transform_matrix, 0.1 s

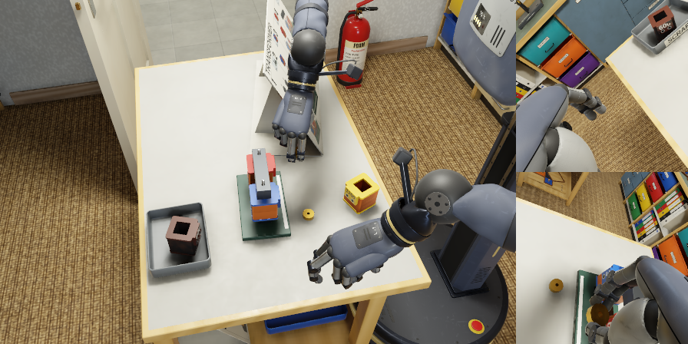R 473 -8 145, 1 -1 -100, 45 89 0, 18, tips 15 30 124, 24 62 125, 7 64 125, -9 41 58, -21 40 52. L 473 326 202, 0 0 -100, -100 7 0, 81, tips 15 1 124, 24 -94 125, 6 -95 126, -10 -40 66, -21 -39 60. Base. Camera 664 689 888, -9 -66 -75, -99 17 -3
right matrix: -0.894 0.447 0.007 0.473 0.447 0.894 -0.007 -0.008 -0.010 -0.004 -1.000 0.145; gripper: 0.018; thumb: 0.015 0.030 0.124; index: 0.024 0.062 0.125; middle: 0.007 0.064 0.125; ring: -0.009 0.041 0.058; little: -0.021 0.040 0.052
left matrix: -0.067 -0.998 0.001 0.473 -0.998 0.067 0.001 0.326 -0.001 -0.001 -1.000 0.202; gripper: 0.081; thumb: 0.015 0.001 0.124; index: 0.024 -0.094 0.125; middle: 0.006 -0.095 0.126; ring: -0.010 -0.040 0.066; little: -0.021 -0.039 0.060
base: 0.000 0.000 0.000

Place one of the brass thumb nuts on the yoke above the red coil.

right matrix: -0.967 0.256 -0.001 0.508 0.256 0.967 -0.006 -0.015 0.000 -0.006 -1.000 0.177; gripper: 0.003; thumb: 0.017 0.050 0.117; index: 0.022 0.050 0.121; middle: 0.006 0.054 0.121; ring: -0.010 0.042 0.057; little: -0.021 0.041 0.051
left matrix: -0.067 -0.998 0.002 0.473 -0.998 0.067 0.001 0.326 -0.001 -0.002 -1.000 0.202; index: 0.024 -0.095 0.125; ring: -0.010 -0.041 0.066
